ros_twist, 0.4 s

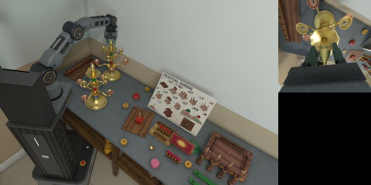R 567 -310 1103, 0 0 -100, -1 -100 0, 44. Base. Camera -755 -570 1879, 71 -1 -70, 8 -99 9

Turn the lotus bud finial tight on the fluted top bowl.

twist: {linear: {x: -0.002, y: -0.001, z: 0.109}, angular: {x: 0.00, y: 0.00, z: 0.00}}
gripper: {position: 0.044}
cmd_vel: {linear: {x: 0.000, y: 0.000}, angular: {z: 0.000}}
